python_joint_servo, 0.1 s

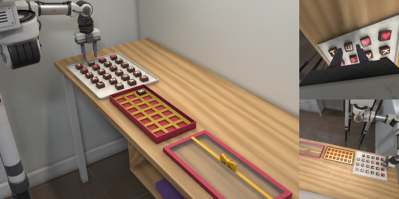R joints -94 96 100 93 -95 -80 -83, 608 405 52, 1 0 -100, 100 -9 1, 42. Torso joints 602. Base. Camera 62 -1114 706, 43 76 -50, 86 -51 -4
arm.servo_j([-1.632, 1.673, 1.739, 1.623, -1.665, -1.391, -1.450])
arm.gripper.move(0.042)
torso.move(0.602)
base.move(0.000, 0.000, 0.000)

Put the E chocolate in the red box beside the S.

arm.servo_j([-1.631, 1.674, 1.757, 1.634, -1.661, -1.372, -1.462])
